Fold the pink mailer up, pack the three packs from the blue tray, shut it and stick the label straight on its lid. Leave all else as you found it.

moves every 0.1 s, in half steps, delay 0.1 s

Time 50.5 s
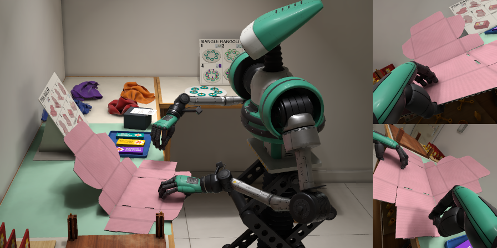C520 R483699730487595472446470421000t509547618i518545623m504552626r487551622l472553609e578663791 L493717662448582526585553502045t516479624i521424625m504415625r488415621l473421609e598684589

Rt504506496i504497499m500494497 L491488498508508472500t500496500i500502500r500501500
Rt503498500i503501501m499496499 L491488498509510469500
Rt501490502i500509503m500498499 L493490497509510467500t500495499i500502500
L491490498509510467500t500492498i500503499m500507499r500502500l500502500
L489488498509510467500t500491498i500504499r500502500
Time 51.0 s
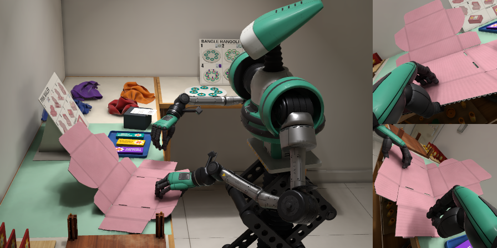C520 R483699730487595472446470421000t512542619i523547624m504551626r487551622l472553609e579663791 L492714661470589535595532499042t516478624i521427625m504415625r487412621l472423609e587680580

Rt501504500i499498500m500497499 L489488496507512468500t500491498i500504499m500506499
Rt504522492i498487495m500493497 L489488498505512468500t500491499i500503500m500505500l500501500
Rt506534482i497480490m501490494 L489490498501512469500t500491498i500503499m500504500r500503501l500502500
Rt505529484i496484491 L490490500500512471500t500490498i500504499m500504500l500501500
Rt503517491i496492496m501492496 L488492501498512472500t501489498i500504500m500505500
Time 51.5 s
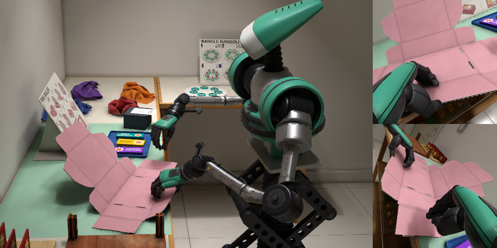C520 R483699730487595472446470421000t514549618i522544623m504550625r487551622l472553609e579663791 L491711661495591541599509491029t516472623i521432624m504422625r488410621l472425609e574674575

Rt502508496i501495498m501493497 L488492503497512470500t501490498i500504500l500502500
Rt503501499i503500500m501493497 L490494502497512468500t501490498i500504500m500506499r500504500
Rt502493502i504504502m501495498 L492496502496510466500t501489497i500504499m500508498r500504500l500502500
Rt499489502i501507502m500497498 L494498501496510466500t500489497i500505499m500509498r500504500l500503500
Ri501506502 L494498501496512466500t500488496i500506498m500509498r500504500
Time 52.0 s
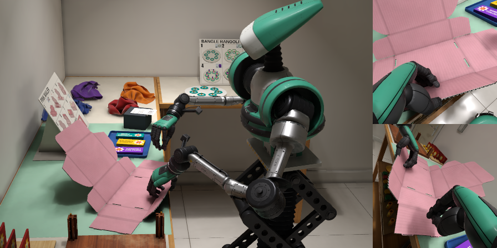C520 R483699730487595472446470421000t512546619i523545624m504552626r487551622l472553609e578663791 L489709661521590538597484483021t516466622i521437624m504424625r488414621l472426609e562671576

L496500501496512464500t500488496i500507498m500510498r500504500l501503500
Rt500503499i500497499m501497499 L496502501494512466500t501486495m500507499r500503500l500502500
Rt503521491i498487495m501493497 L498508500497508476500t501486495m500507499r500503500
Rt506534482i497480490m501490494 L502514500t501485495r500503500
Rt505529485i496486493 L506516499
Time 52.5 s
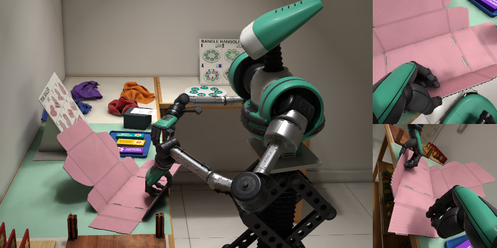C520 R483699730487595472446470421000t513545618i524543623m504550625r487551622l472553609e578663791 L488708661543584533590463476017t518464621i521438623m504426624r488419621l472429609e551669581

Rt503518491i496494497m502491495 L506516499t500483494i499507498m500507499r500503500l500502500
Rt503508496i502496499m503493497 Li499508498r500504500
Rt503500499i505500500m503493497 Lt500482493m500508499
Rt502492502i505504502m500495498 Lt500481493i499509498r500504500
Rt500490503i502508503m500497499
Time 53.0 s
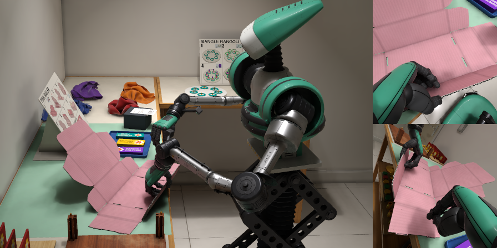C520 R483699730487595472446470421000t511546618i522542623m504552626r487551622l472553609e578663791 L488708661543584534590464476015t518462621i521438624m504427624r488424621l472429609e551669581

Rm500498499 Lt500481492i499510497m500508498r500504500l501502500
Rm500498499
Rt501506498i499496499m500496498 Lt500481491i499512496m501509498r500505499
Rt504523490i497486495m501493496 Lt501480491i499514495m501509498r500505499l500502500
Rt506535479i496479489m501489493
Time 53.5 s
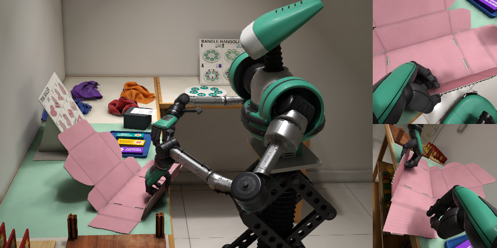C520 R483699730487595472446470421000t512541620i524547625m504549625r487551622l472553609e578663791 L488708661543584534590464476009t517458620i521439623m504430624r488427621l473431609e551669581

Rt504527484i496487493m501490494 Lt503478489i500514495m500508498r500504500l499503500
Rt502517491i498495498m500490495 Lt503477489i500515495m500508498
Rt502508496i502498500m499491496 Lt503476488m500509498l499503500
Rt501500499i502502501m499494497 Lt503475487i499516494r500504499l499503500
Rt500493502i500507503m500496498 Lt503474485i499517493m500509497r500505499l499504500
